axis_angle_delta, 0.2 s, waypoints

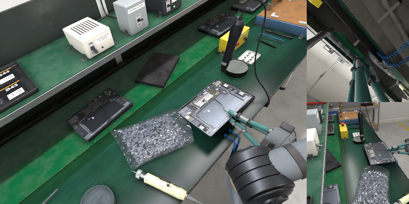R 329 -345 819, 99 -9 -4, -4 1 -100, 13. Camera 156 112 1419, 55 -39 -74, -69 -71 -13

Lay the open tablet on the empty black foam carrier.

position: 4.2 1.4 1.1; rotation: 0.09 0.07 0.99 0.8; gripper: 0.0
